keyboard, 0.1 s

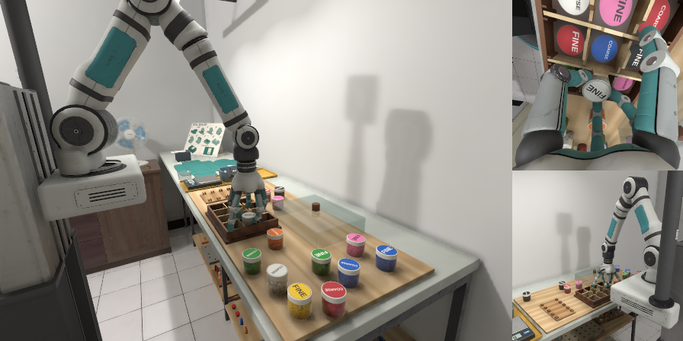R -36 335 723, 0 100 0, 96 0 -27, 41, tips 0 -29 146, 89 -29 145, 15 23 146, -18 24 146, -89 -29 145. Base. Camera 1264, -1 25 97, 100 4 0

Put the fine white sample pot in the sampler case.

> x15
